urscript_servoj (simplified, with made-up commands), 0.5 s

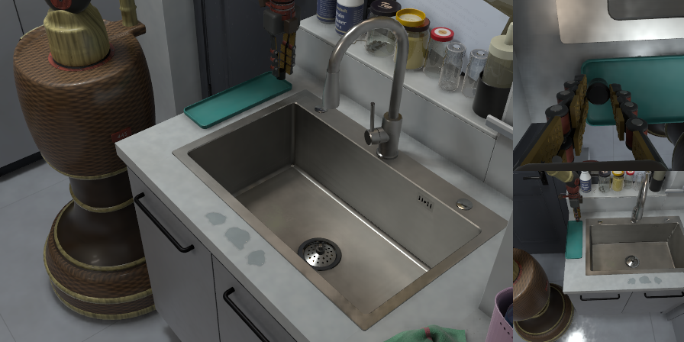R joints -49 15 33 90 0 42 49, 398 423 867, -1 0 -100, -1 -100 0, 26. Torso joints 165. Base. Camera 1548 -553 1793, -60 46 -65, 62 78 -2
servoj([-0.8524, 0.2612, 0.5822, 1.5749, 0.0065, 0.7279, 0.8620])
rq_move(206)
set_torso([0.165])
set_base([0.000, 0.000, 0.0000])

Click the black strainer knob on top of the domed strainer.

servoj([-0.8523, 0.2476, 0.5695, 1.5756, 0.0065, 0.7554, 0.8621])
rq_move(255)
